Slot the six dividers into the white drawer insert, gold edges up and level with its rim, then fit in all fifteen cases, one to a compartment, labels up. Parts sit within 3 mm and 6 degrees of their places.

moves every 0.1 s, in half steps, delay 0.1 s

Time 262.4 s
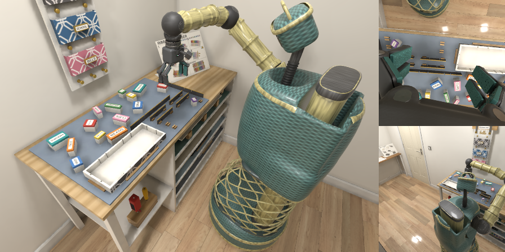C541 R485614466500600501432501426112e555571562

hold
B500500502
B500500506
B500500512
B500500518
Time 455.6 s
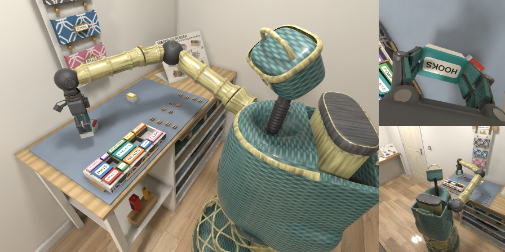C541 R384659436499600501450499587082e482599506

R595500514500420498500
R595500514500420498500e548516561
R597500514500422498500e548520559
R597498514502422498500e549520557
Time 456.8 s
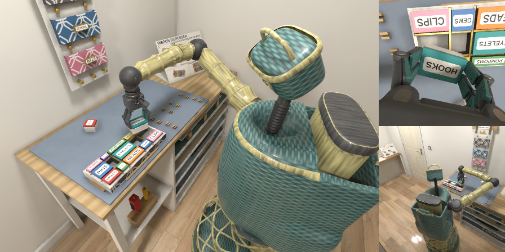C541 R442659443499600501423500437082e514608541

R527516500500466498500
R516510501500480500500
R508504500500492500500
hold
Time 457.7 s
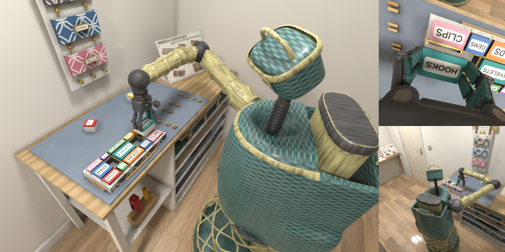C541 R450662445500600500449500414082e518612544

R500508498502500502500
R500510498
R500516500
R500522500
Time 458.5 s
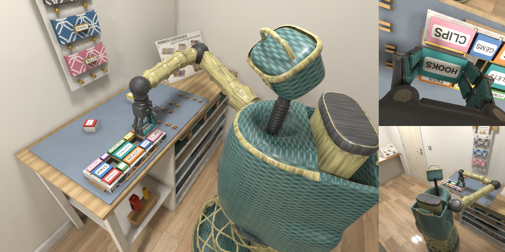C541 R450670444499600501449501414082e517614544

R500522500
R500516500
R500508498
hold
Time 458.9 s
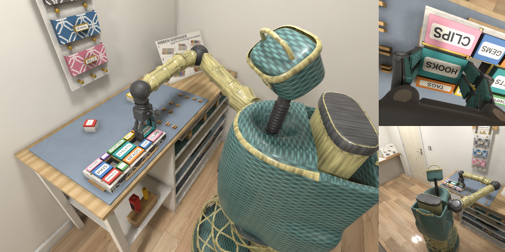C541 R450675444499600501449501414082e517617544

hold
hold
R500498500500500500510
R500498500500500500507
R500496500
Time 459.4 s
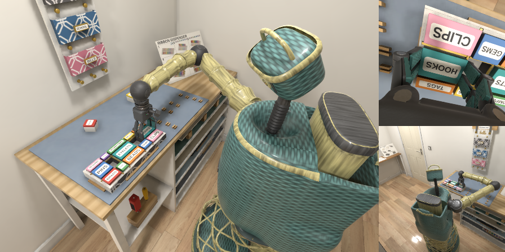C541 R450675444499600501449501414082e516617544

R500492500
R500478500
R497462507500500500460
R488462527500500500460
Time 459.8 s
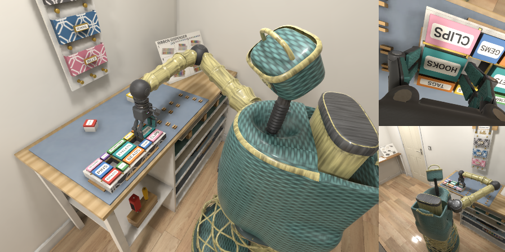C541 R450672445500600501449501414089e517616544

R478472550500500500468
R466486579
R457494602e541524528
R451500613
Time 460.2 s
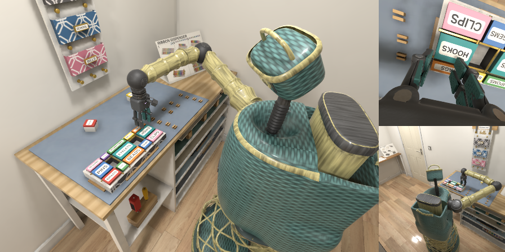C541 R445666456500600501449501414046e523615547

R449502615
R449500615500502500500
R449498615
R448500618
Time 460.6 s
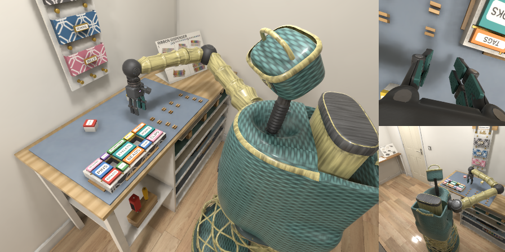C541 R434666481500600500448500414046e531620552

R449502615e508516507
R449500613
R452500609
R457502595
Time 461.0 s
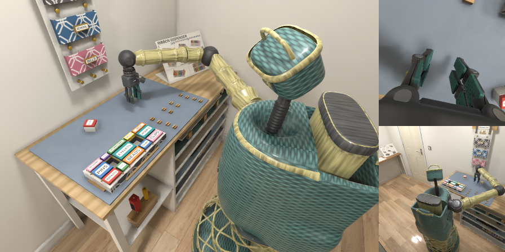C541 R423666507500600499448500415046e533622554

R464504579
R472508561
R479512544
R487510523
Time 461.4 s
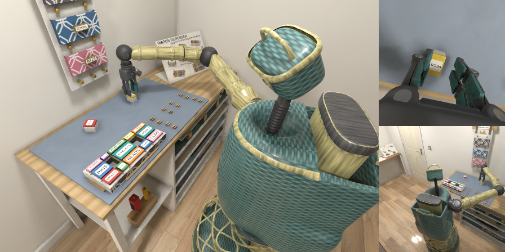C541 R415667526500600500448500415046e532623553

R493504508
hold
R500498500
hold
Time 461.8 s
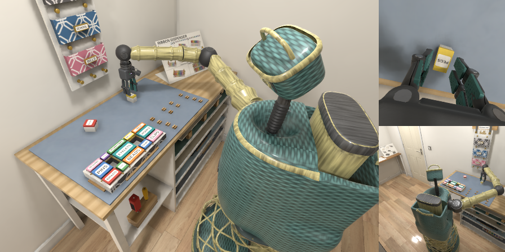C541 R414668529500600500448500415046e531623553

hold
R501506496
R501516494
R501520494
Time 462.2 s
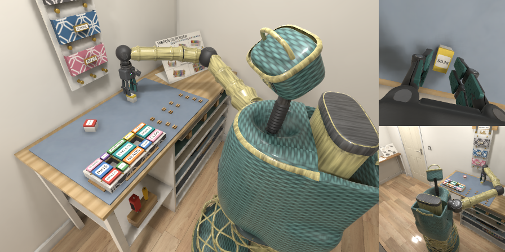C541 R414670529500600500448500415046e531623553

R501518496
R502510498
R500504498
hold
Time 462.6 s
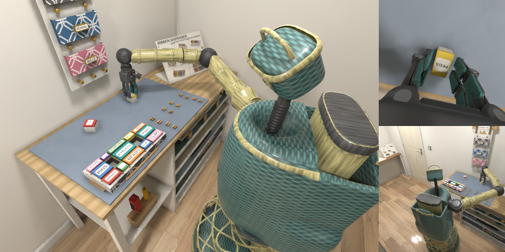C541 R414673528500600500448500415046e531625553

R500500498500500498484
hold
hold
hold
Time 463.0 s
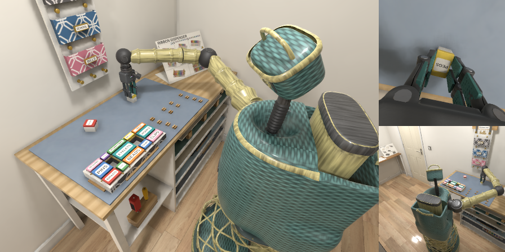C541 R414673528501600500448500415034e531625553

hold
R502500500500500500494
hold
hold
R500500498
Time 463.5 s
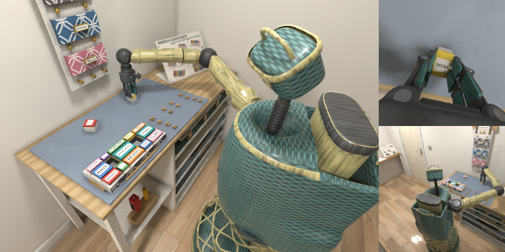C541 R414673528501600500448500415034e531625553

hold
R500496498
R500478498
R500456498
R501436496e495486495
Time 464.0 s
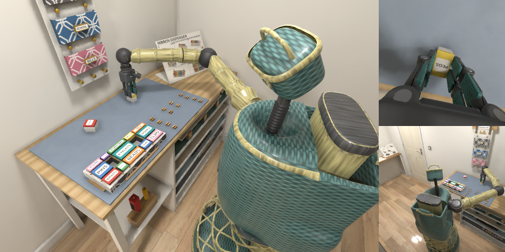C541 R414672528501600500448500415034e531624553

R501428487
R503442467
R503464440
R505484411
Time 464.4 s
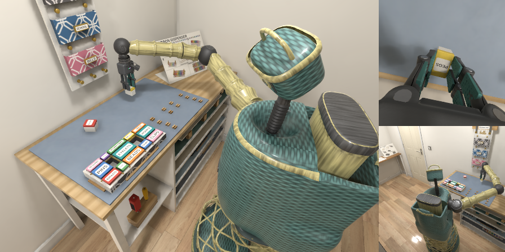C541 R414658525500600500448500415034e530620552

R507494390
R508498377500500500500
R507500374e463494479
R507500374
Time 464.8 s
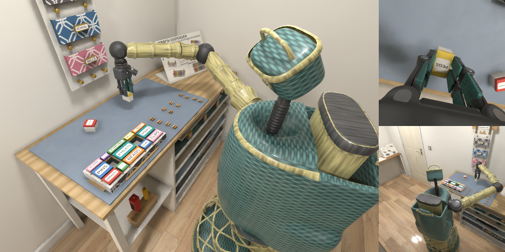C541 R415656506500600501448501415034e525616549

R507502374
R509498373
R509498373
R507500374498498498500e444490459
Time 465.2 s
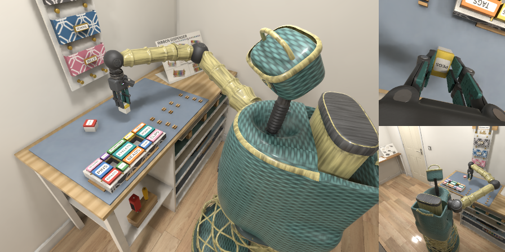C541 R417656475500600501448501415034e515613542

R507500374e441492454
R507500374e442486449
R507498374e441484445
R507498374e440484439
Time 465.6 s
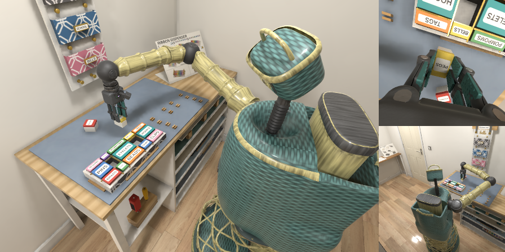C541 R418656447501600501448501414034e502610532

R508500376e441484435
R508500377e442484433
R507498382e444488430
R507504398e453490436
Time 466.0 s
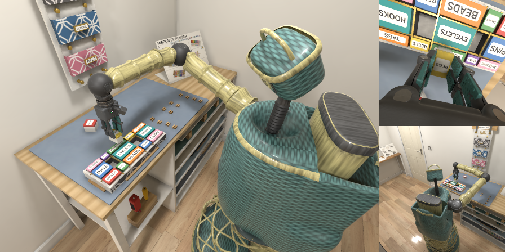C541 R420656419501600501448501414034e488606517

R506512417
R505516438
R504516454
R502510473
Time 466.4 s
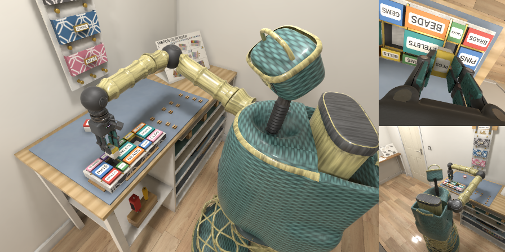C541 R421658400501600501448501414034e479604505

R501504487
hold
hold
R500502500498498500500
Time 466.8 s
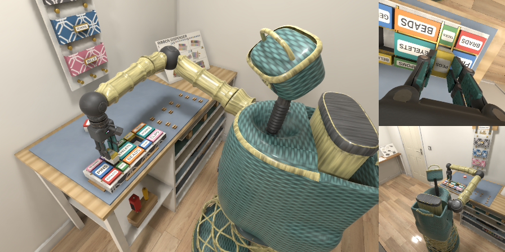C541 R421660396501600500448501414034e478605502

R500504500498498502500
R500502502498500502500
R502502500
R500506500
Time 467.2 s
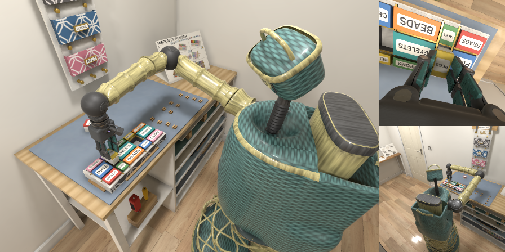C541 R421660397499600499449499414034e478605503

R500512500
R500516500
R500520498
R500522498
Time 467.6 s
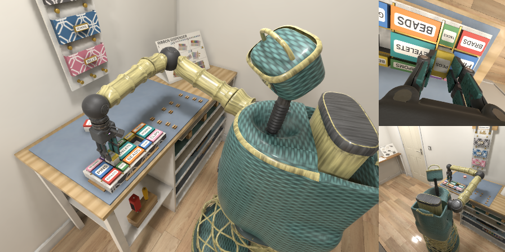C541 R421663397500600499449499414034e478606504

R500522500
R500522500
R500520500
R500516500
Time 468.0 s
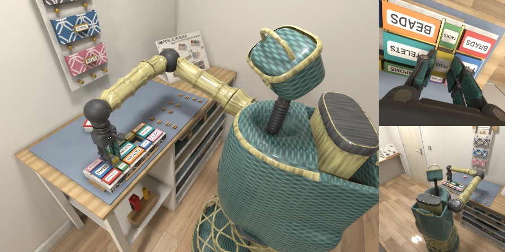C541 R421669396500600499449499414034e477609504

R502512500
hold
hold
hold
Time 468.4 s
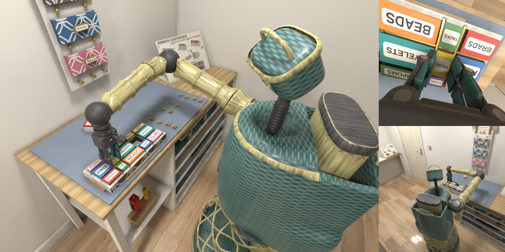C541 R421671397499600499449499414034e477610504

R500500500500500500510
R500498500500500500507
R500496500
R498492500
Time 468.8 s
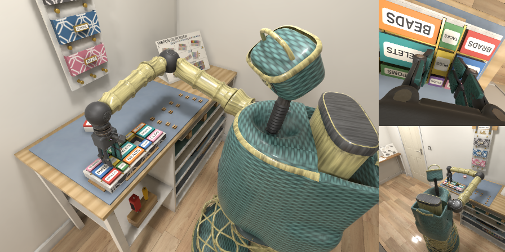C541 R421671397500600499449499414041e477610504

R492484510500496500500
R482476522500492500521
R467480544500488500500
R451490566500484500500e512518526
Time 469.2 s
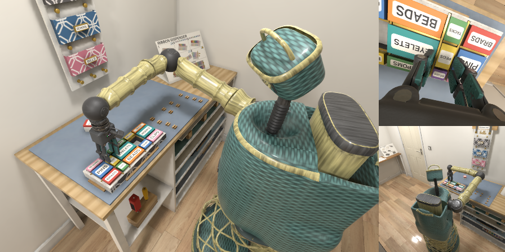C541 R418667400499600499453499412047e478609505

R438498583502482500500
R430502593502480500500
R429500595500478502500
R429500595500478502500
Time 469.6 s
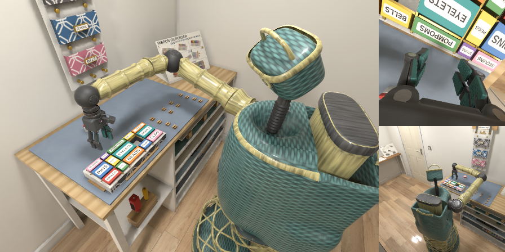C541 R404666419500600499466499406062e481613511

R429500595502478502500
R429500595502478502500
R430500593502478502500
R433502588502478502500e496516501
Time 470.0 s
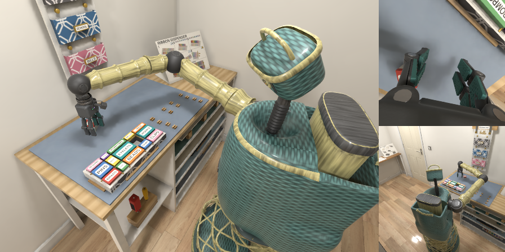C541 R389666441500600499483499401062e483616515

R442504574502480502500e493516497
R452506562502480502500
R465510545502484502500
R474514530500488502500
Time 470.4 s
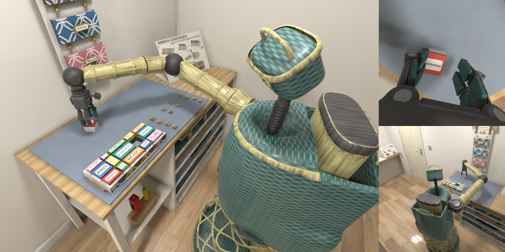C541 R377667457501600500499500400062e482619515

R483510518
R493502508502498500500
hold
R500498498
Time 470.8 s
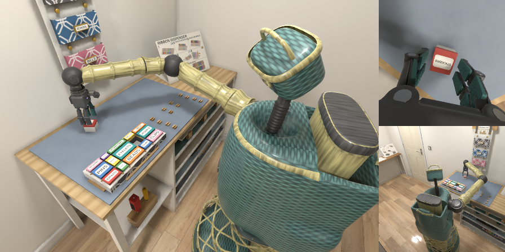C541 R374669460501600500503500400062e481620514

hold
hold
R502506498
R501514496
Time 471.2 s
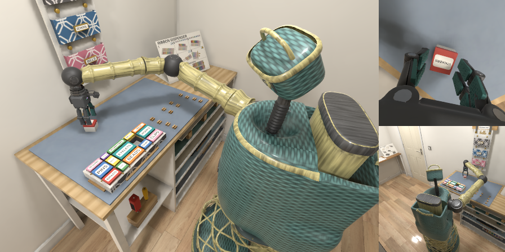C541 R374669460501600501503501400062e481620514

R502520498
R502518498500498500500
R502510498
R500506498
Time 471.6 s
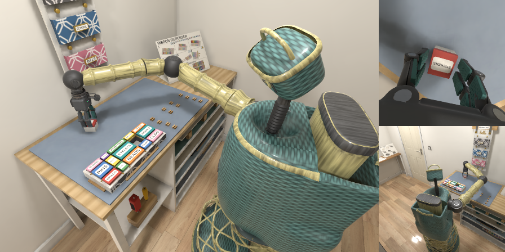C541 R374673460501600501504501400062e481622515

hold
R500500500500500500484
hold
hold
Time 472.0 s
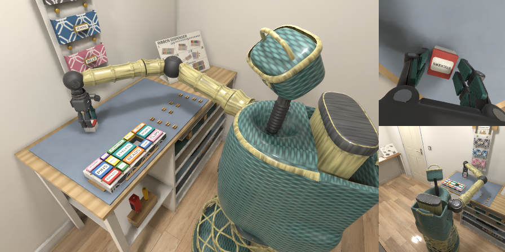C541 R374673460501600501504501400058e481622515

hold
hold
R500500500500500500494
hold
hold
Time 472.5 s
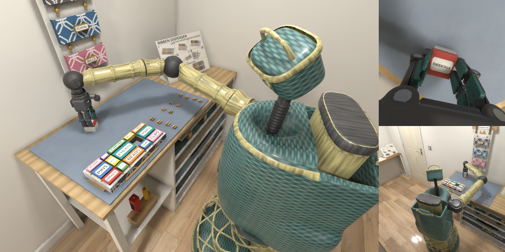C541 R374673460501600501504501400050e481622515

R500480498
R500458498
R503436497
R509428496500502502500
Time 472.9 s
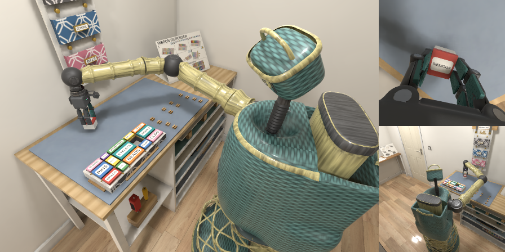C541 R374667460501600501504501400050e481620514

R526440488500508500500
R549462479500514500500
R572482466500518500500
R595492457500520498500e538496541
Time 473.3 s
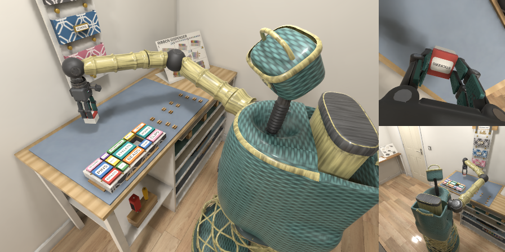C541 R382656456499600501496501400050e485613516

R606496452500522498500
R610500450498524498500
R611500447497524497500
R611500447499524496500
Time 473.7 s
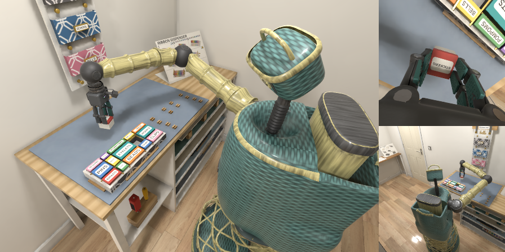C541 R405656446499600501479500402050e494611525

R610498450500524498500e530490524
R604500453500524498500
R589506458497524497500
R574512463497522497500
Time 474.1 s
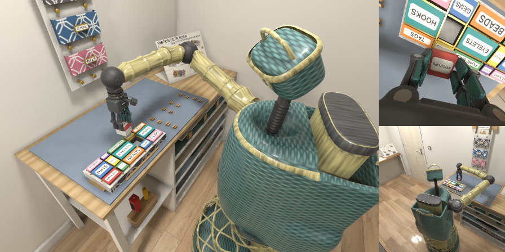C541 R426656436499600501463501407050e501608530

R558516473500518498500
R541516481500514498500
R522510489500508498500
R511504494
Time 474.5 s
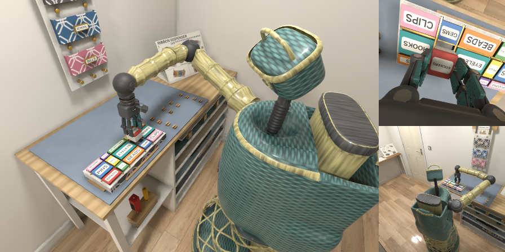C541 R440659430500600500450500414050e503607532

hold
hold
hold
R500502498500502500500
R501506496
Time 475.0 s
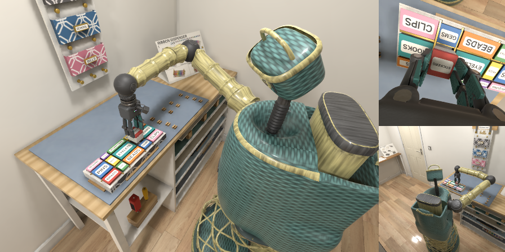C541 R441660429501600500449501414050e503606532

hold
R500502498
R500504500
R500510500
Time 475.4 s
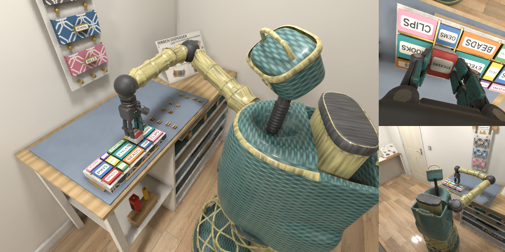C541 R441661429501600500449501414050e503607532

R500518498
R500522498
R500522500
R500522500e497516503
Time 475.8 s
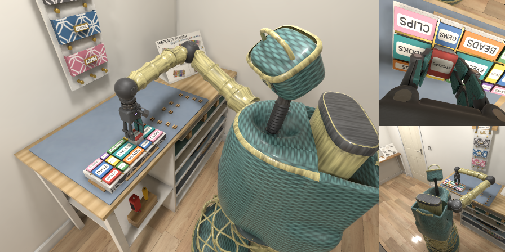C541 R440664429501600500449501414050e502608532

R500522500e497518503
R500520500
R502516498
R502512498
